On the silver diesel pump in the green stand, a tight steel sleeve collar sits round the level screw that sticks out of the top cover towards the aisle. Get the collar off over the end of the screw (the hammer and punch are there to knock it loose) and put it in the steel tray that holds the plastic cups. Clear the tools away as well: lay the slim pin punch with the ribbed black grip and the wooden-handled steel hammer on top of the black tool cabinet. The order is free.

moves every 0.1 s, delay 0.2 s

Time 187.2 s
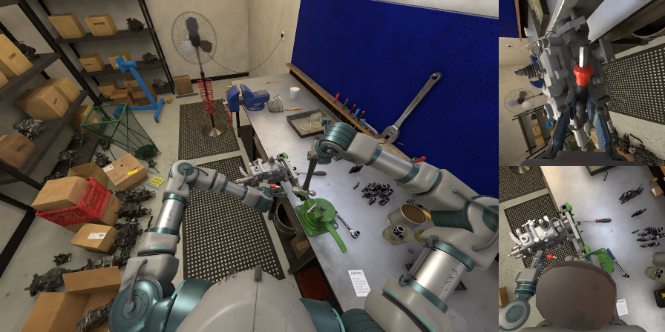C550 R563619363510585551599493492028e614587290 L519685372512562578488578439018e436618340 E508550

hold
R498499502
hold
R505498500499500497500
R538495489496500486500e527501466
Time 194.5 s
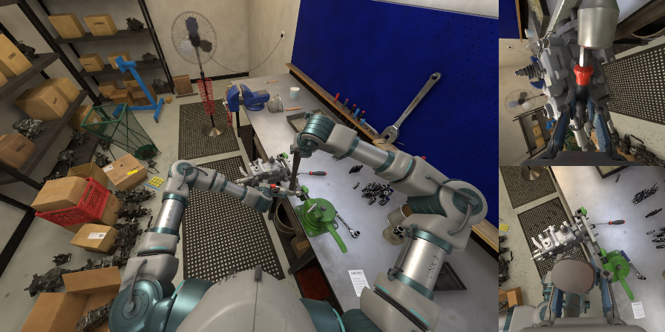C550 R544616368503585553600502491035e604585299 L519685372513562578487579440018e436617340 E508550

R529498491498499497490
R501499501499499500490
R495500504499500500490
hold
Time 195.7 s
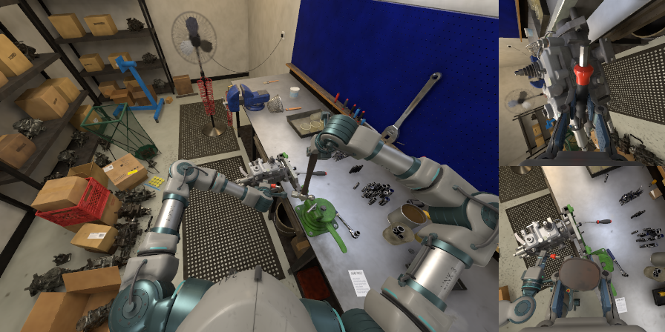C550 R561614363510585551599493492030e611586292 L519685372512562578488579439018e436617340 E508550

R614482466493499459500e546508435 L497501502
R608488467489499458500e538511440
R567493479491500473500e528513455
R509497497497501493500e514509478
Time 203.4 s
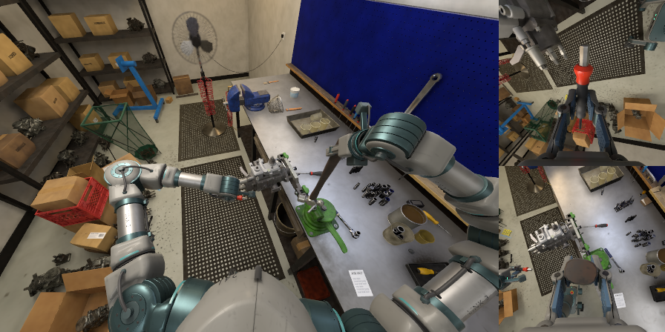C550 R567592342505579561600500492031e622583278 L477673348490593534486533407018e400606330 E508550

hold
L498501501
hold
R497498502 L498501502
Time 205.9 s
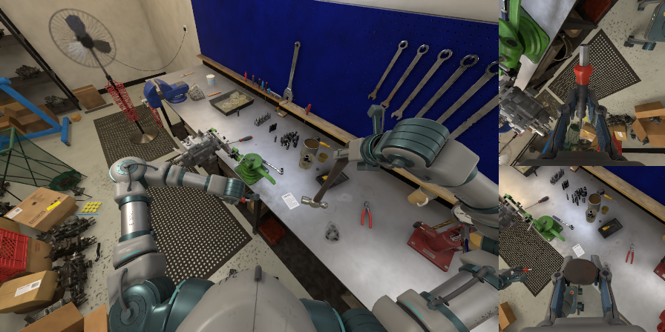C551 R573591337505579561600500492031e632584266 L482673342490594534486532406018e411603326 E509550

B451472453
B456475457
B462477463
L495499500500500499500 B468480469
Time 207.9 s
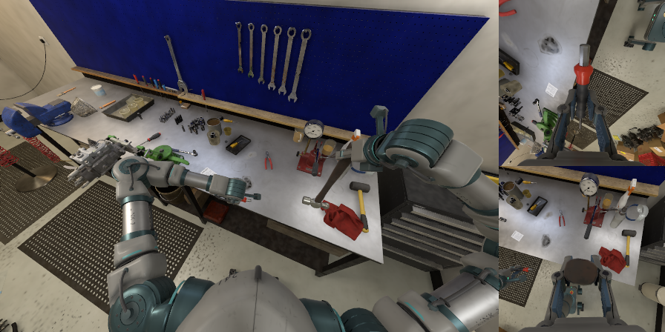C551 R574592336505579561600500492031e633585264 L484673342490594534486532406018e413603325 E508550

B494429442
B494427441
B494427441
B494428441
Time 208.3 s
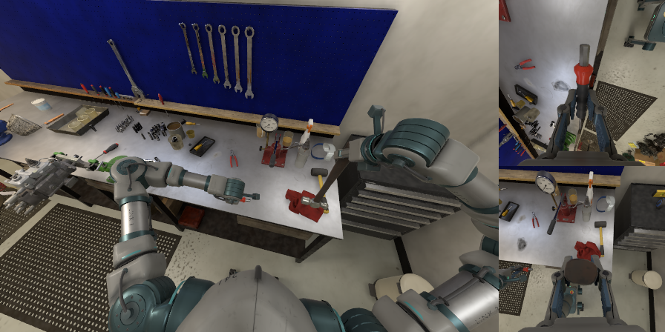C551 R573592337505579561600499492031e633584265 L483673342490594533486532406018e412603325 E508550

B494430443
B494433445
B495437448
B496441451
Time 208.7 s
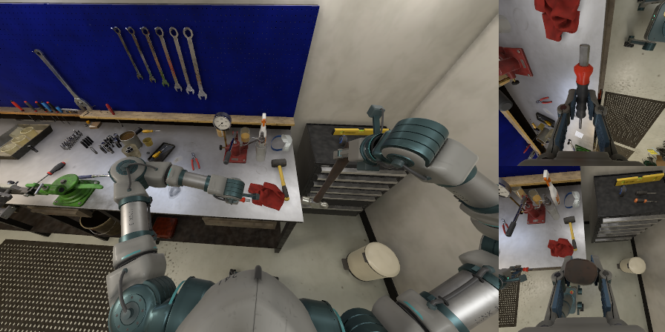C551 R572592337505579561600500492031e630584266 L481673342489594533486532406018e409604324 E508550

B496445455
B496451460
B497457465
B498464470
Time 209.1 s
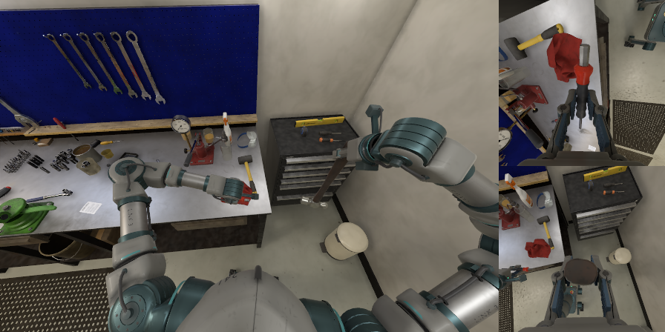C551 R571592337505579561600500492031e628583267 L480673343489594534486532406018e406604325 E508550

B498471476
B499478482
B500486488
hold
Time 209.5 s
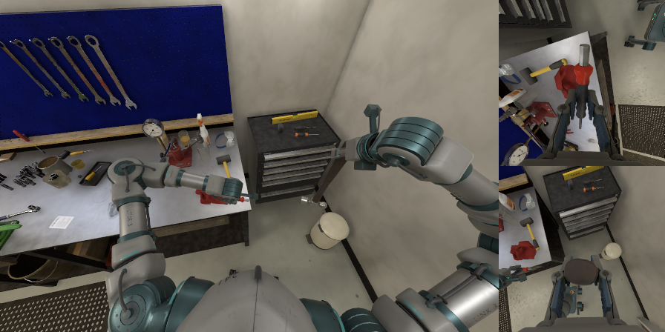C551 R570592337505579561600500492031e626583268 L479673343489594534486532406018e404604325 E508550

hold
hold
hold
hold
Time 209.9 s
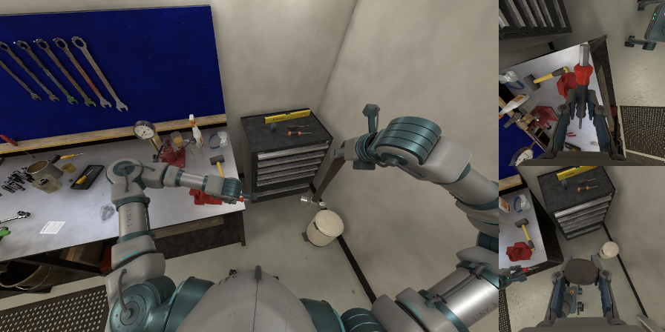C551 R569592337505579561600500492031e626583269 L479673343489594534486532406018e404604325 E508550

hold
hold
hold
hold
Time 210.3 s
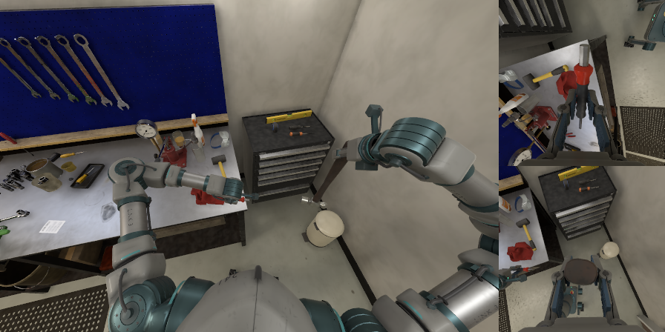C551 R572591337505579561600499492031e632584267 L482673342490594534486532406018e410604325 E509550

hold
B500500500
R497496498 B502496502
B507489507
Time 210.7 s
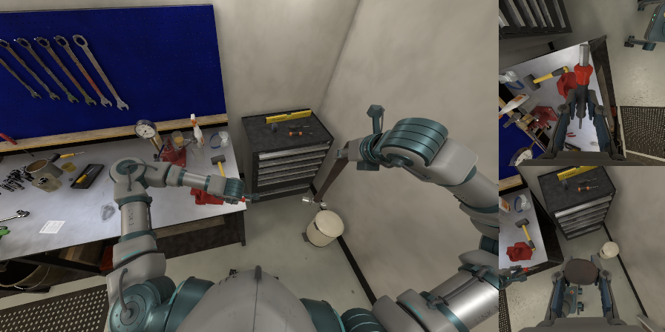C551 R572592337505579561600500492031e630584267 L482673343490594534486532406018e409604325 E508550

B512480512
B517472517
B522464522
R511499498 B527458526
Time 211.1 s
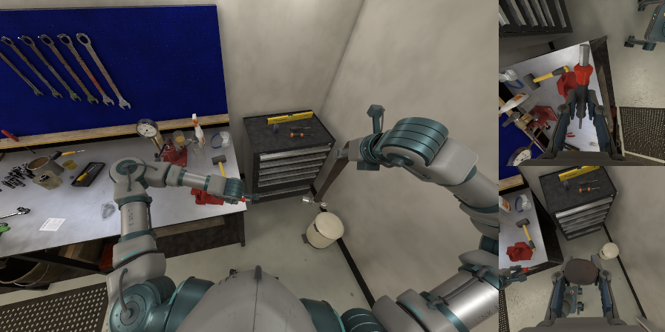C551 R573591337506579561600499492031e635584267 L483673343491594534486533406018e413604326 E509550

L507498498 B531452530
B534448532
B536445534
B537444536
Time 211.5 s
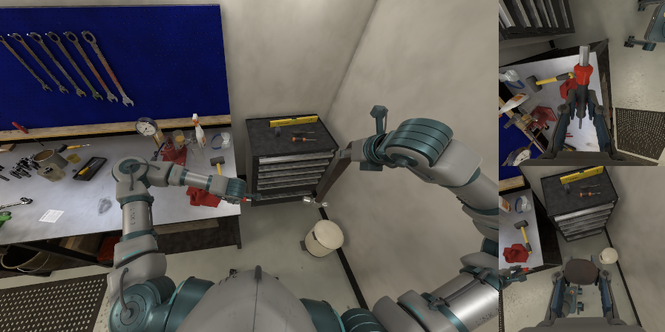C551 R575592337505579561600500492031e635585266 L484673343490594534486532406018e414603326 E509550

B538443537
B538443536
B536444535
B534447534
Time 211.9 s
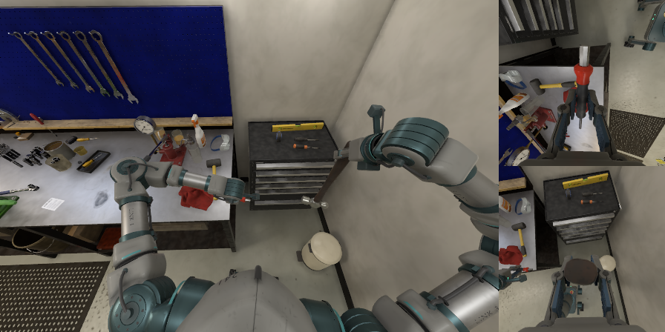C551 R572592337505579561600500492031e631584267 L482673343490594534486532406018e409604326 E508550

B532451531
B528456527
B524462523
L495498498 B519470519
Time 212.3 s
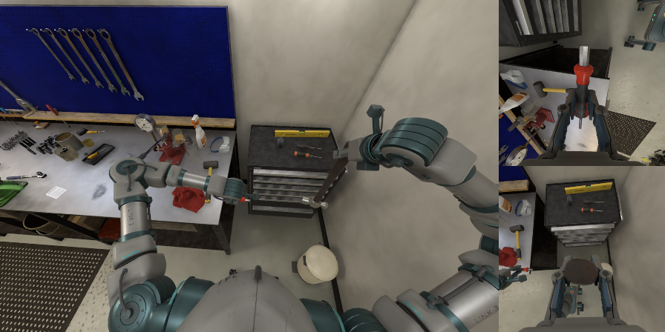C551 R572592337505579561600500492031e629584267 L481673342489594534486532406018e408604325 E508550

B514478514
B509486509
hold
B506499501
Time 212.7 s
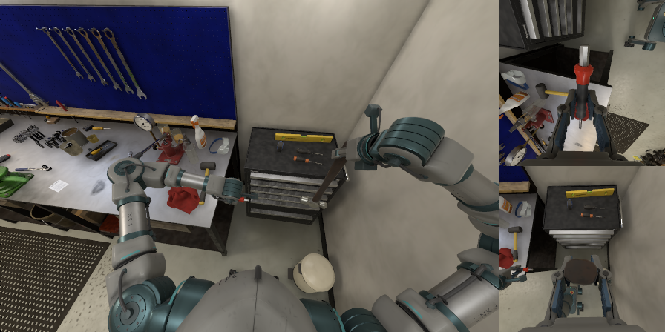C551 R570592337505579561600500492031e626583267 L479673342489594534486532406018e404604324 E508550

B515500500
B526499499
B536498499
B546498500
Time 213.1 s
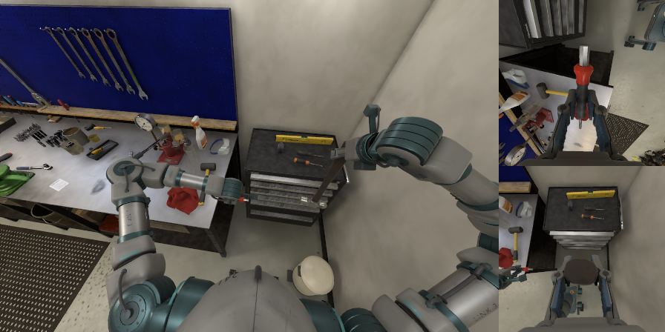C550 R570591338505579561600499492031e629583270 L480673344490593534486533407018e407604327 E508550

B555498500
B561498500
B565498500
B567498500
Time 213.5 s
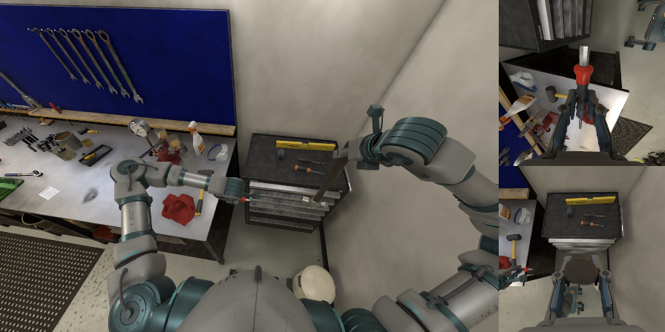C551 R573592338505579561600500492031e631584267 L482673343490594534486532406018e410604326 E508550

B568499500
B566499500
B563498500
B557498501
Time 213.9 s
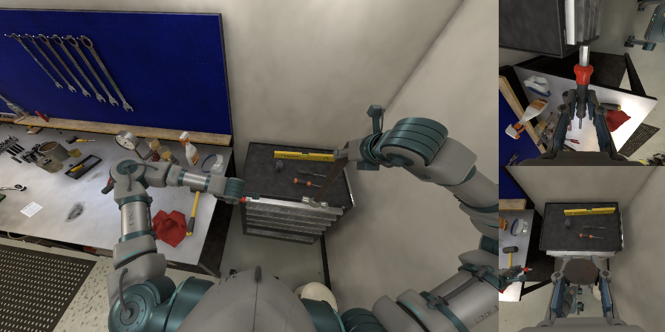C551 R572592337505579561600500492031e630584267 L482673343490594534486532406018e409604326 E508550

B550498500
B541499500
B532499500
B521499500
